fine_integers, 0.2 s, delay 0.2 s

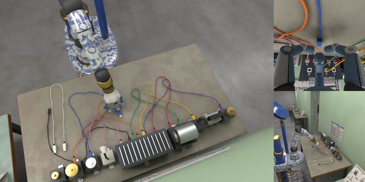R 524 68 40, 54 10 -83, 24 93 27, 28, tips 0 -23 133, 20 11 133, 17 -10 96. Base. Camera 862 32 1086, -37 15 -92, 34 94 2
52369,6764,4018,4181,25450,2661,2802,0,-2318,13277,1968,1132,13290,1744,-1009,9583,0,0,0

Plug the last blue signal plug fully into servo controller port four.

53164,6767,2879,4020,25510,2615,2829,0,-2321,13318,1980,1137,13283,1793,-990,9556,17,-2,1
